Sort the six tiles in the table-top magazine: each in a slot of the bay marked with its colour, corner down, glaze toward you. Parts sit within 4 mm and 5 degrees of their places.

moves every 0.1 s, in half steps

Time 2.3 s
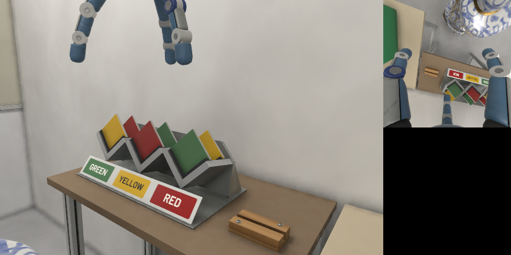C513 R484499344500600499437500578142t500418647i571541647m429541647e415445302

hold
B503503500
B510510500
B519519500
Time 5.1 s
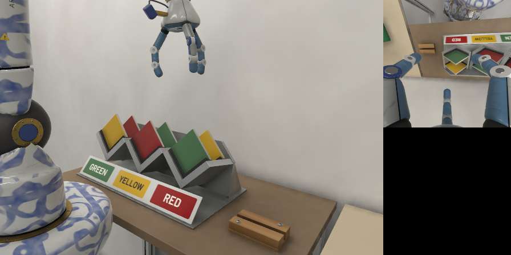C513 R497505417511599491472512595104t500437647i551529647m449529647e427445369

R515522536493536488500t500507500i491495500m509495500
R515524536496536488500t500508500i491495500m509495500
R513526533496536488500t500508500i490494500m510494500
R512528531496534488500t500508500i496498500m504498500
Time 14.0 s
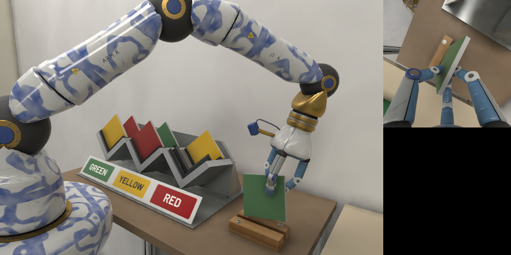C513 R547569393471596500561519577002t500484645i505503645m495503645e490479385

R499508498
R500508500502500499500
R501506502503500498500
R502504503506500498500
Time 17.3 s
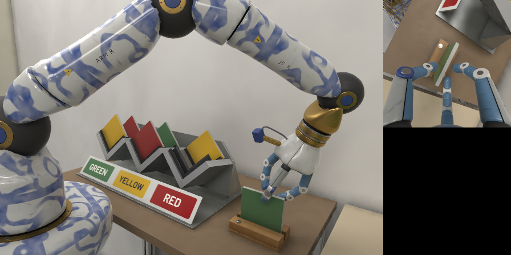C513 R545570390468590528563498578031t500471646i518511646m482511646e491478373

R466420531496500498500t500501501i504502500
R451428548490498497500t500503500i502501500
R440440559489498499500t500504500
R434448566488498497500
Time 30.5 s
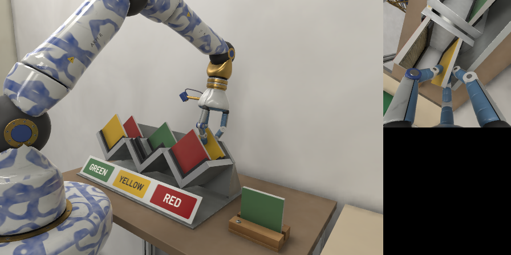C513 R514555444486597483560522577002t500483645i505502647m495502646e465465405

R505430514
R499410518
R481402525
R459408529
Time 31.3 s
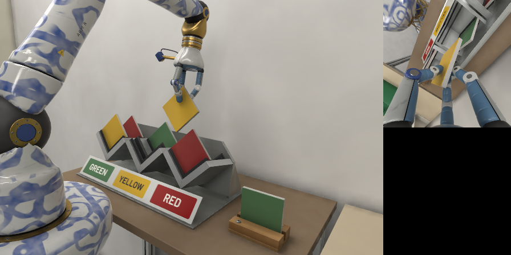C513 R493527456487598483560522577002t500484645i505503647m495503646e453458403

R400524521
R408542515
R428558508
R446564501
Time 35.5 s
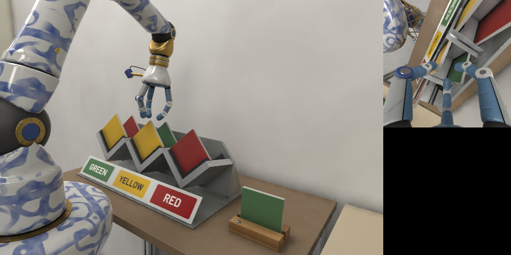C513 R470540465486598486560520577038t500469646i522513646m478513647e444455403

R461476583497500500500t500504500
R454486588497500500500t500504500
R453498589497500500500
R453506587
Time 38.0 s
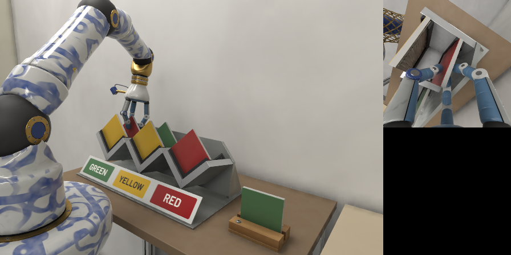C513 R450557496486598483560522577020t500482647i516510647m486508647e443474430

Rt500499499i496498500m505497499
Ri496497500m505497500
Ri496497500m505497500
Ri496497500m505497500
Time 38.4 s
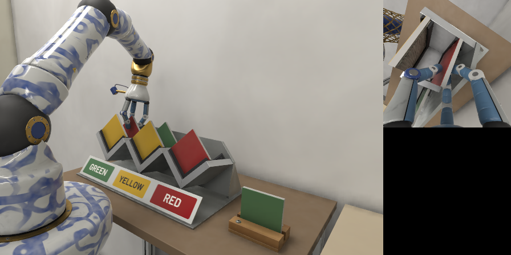C513 R450557496486598483560522577012t500481646i511506647m491505647e443474430

Ri495498500m500500499
Ri495498500
Ri495497499
Rt500506498i493495495m509494495
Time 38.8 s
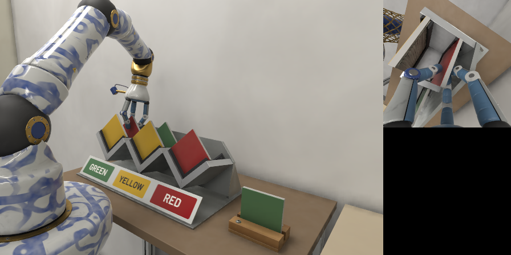C513 R450557496486598483560522577009t500481646i507505647m492505647e443474430

Rt500518491i478487482m524486483
Rt500529482i467481467m535480467
R500496500t500531479i465480462m536479462
R502478503
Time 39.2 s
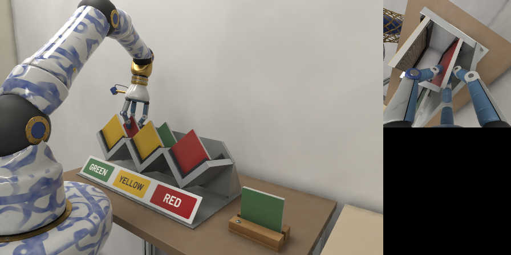C513 R450557496486598483560522577002t500484645i505503645m495503645e443474430

R506458505
R513432507i466480463
R522412506t500529481m535479463
R535404496
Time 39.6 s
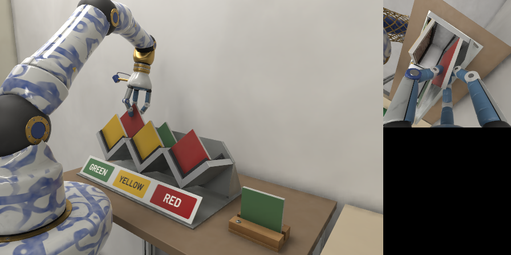C513 R453544498486598483560522577002t500484645i505503645m495503645e443474429

R549408482
R564420468
R573432457
R579446449
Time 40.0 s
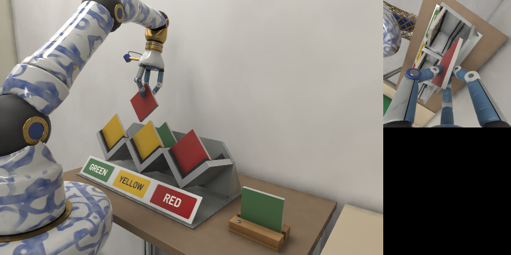C513 R466527492486598483560522577002t500484645i505503645m495503645e448472426

R582456442
R584468438
R584478435
R584490433
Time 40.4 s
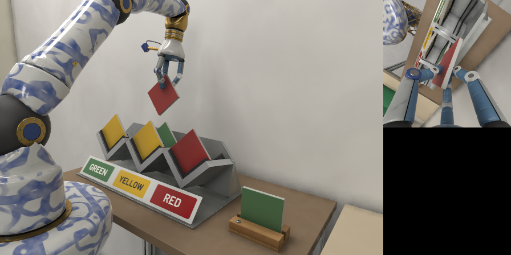C513 R484520479486598483560522577002t500484645i505503645m495503645e454468418

R585498430
R581510428
R578520427
R572534429
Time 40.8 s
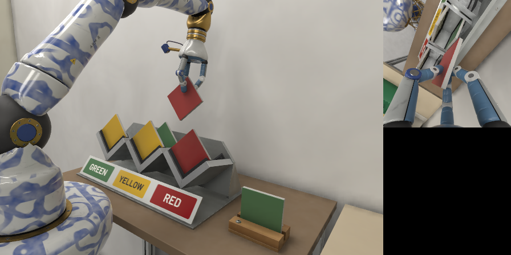C513 R501522464486597483560522577002t500484645i505503645m495503645e460465411

R566548432
R552562437
R542574443500500500500
R526578455
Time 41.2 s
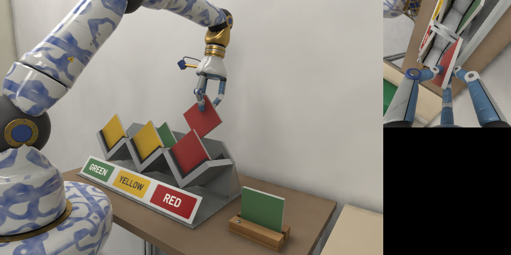C513 R513535450485597483560523577002t500484645i505503645m495503645e464464405

R512572470
R503558480
R499540488
R499518496
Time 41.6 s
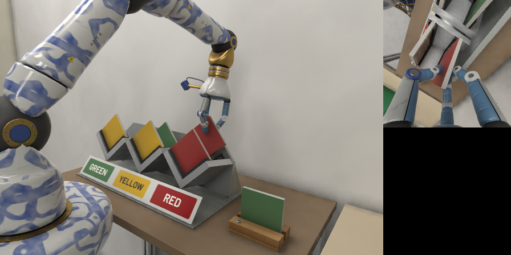C513 R514548445485597483560523577002t500484645i505503645m495503645e465464404

R499504498
hold
hold
hold
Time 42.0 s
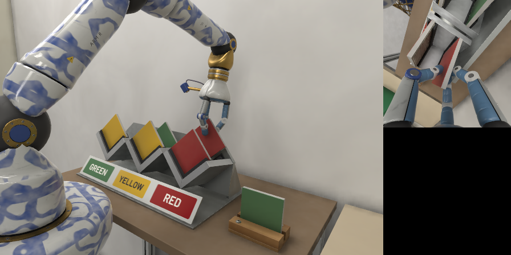C513 R514549445485597483560523577002t500484645i505503645m495503645e465464404

R500502500500502497500
R499506498
R497508500500500497500
R497508500502500496500
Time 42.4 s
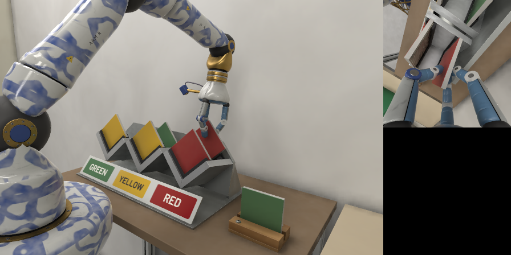C513 R514551445487598483561521576002t500484645i505503645m495503645e465464403

R499508498
R498508497
R500508500
R500508500
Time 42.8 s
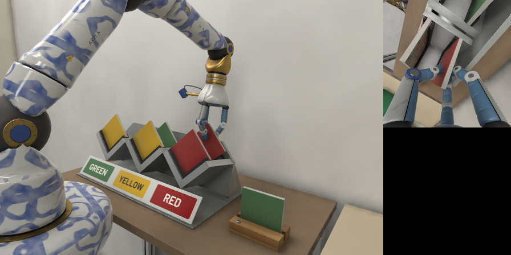C513 R514553444488598484561520576002t500484645i505503645m495503645e464464403

R499510498
R499510498
R499508498
R499508498
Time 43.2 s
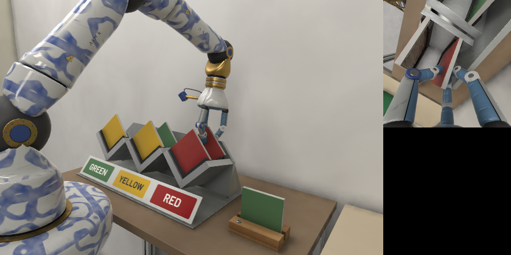C513 R514555444488598484561520576002t500484645i505503645m495503645e465464403

R499508498
R499508498
R499508498
R499508498
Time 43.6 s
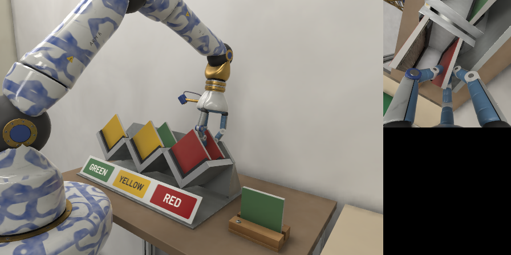C513 R514557444488598484561520576002t500484645i505503645m495503645e465464404

R499504498
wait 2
R500502500t500516492i480488485m520488485
Rt500501500i499500500m501500500
Rt500499500i501500500m499500500
Rt500499499i501500499m499500499
Rt500499499i501500499m499500499
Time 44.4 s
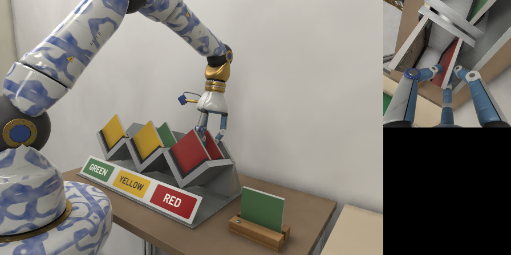C513 R513558444488598484561520576007t500481645i507505646m494505646e465464404

R501498502t500498499i501501499m498501499
R504478505t500490501i511506501m489506501
R505454509t500486501i514508501m486507501
R498438517t500491501m488506501
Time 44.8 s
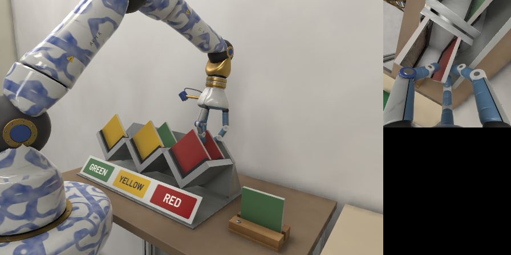C513 R514553445488598484561520576026t500472646i515509646m485509646e464464404

R486434528t500498501m493504501
R464444545t500503500i503501500
R441454561498500501500t500504500
R425468570t500504500i501500500
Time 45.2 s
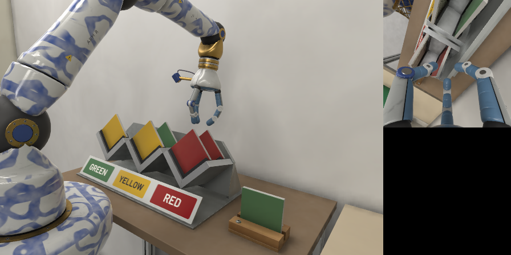C513 R509542452488598484561520576037t500471646i522513646m478513647e460463406

R421482571500500503500m499500500
R418496568498498504500
R421512561
R434530546
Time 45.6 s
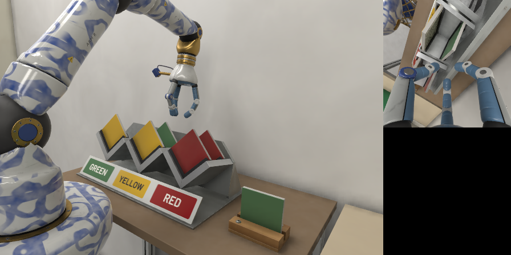C513 R490540468487598482561522577035t500474646i522513646m478513647e455464412

R451546525
R472560504
R485566494
R493554490
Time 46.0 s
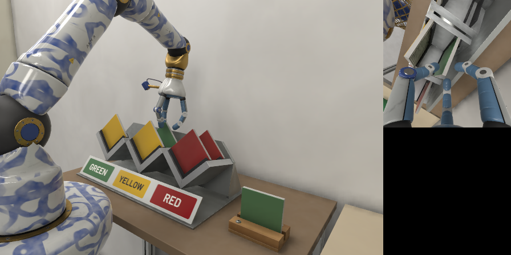C513 R483552471487598482560522577035t500474646i522513646m478513647e454465414

R497538492
R499518496
hold
Rm500502500
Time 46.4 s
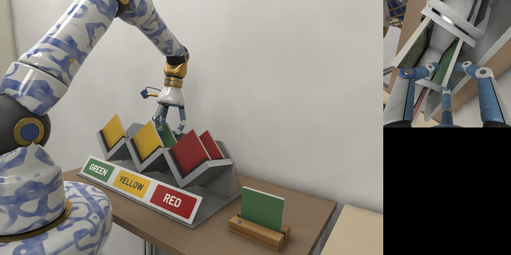C513 R482557470487598483560522577035t500474646i522512646m478511646e454465414

R500500500i500501500
Rt500502500i498500500m503500500
Rt500504500i496498500m504499500
Rt500504500m504499500
Rt500504500i496498500m504498500
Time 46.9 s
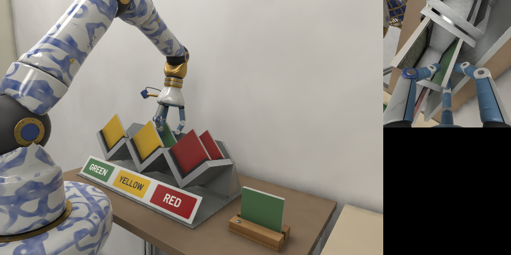C513 R482557470487598483560522577027t500478646i519511646m481511646e454465414

Rt500504500i496498500m504498500
Rt500504500i496498500m504498500
Rt500504500i496498500m504498500
Rt500504500i496498500m504498500
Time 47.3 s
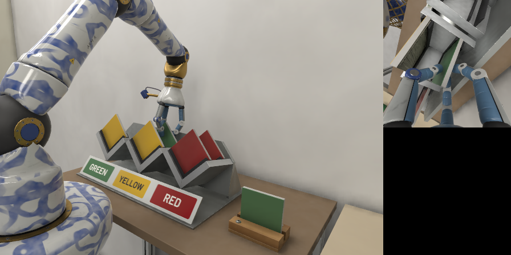C513 R482557470487598483560522577018t500482647i515508647m486508646e454465414

Rt500499500i496498500m504498500
Ri496498500m504498500
Ri496498500m504498500
Ri496498500m504497500
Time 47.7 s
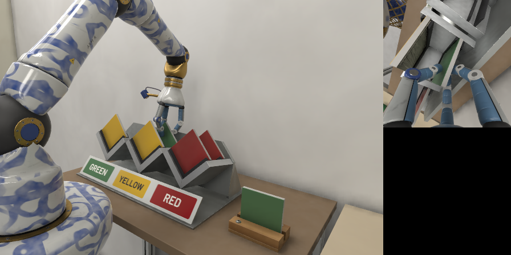C513 R482557470487598483560522577012t500481647i510506647m490506647e454465414

Ri496497500m504497500
Ri495497500m505497500
Ri495497499m500500499
Rt500507497i492495494m508495494
Rt500520490i478487481m523486481
